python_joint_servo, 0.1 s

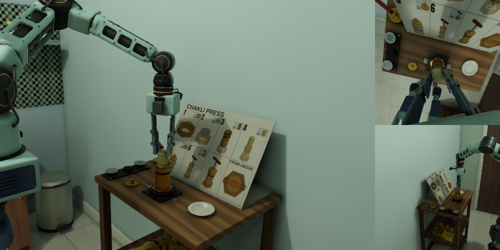R joints -41 55 -68 106 59 63 103, 507 -56 166, 0 0 -100, 45 -89 0, 35. Torso joints 417. Base. Camera -136 -780 501, 70 67 -25, 70 -72 4
arm.servo_j([-0.712, 0.962, -1.190, 1.849, 1.024, 1.100, 1.794])
arm.gripper.move(0.035)
torso.move(0.417)
base.move(0.000, 0.000, 0.000)

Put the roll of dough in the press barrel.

arm.servo_j([-0.695, 0.988, -1.152, 1.859, 1.060, 1.062, 1.773])
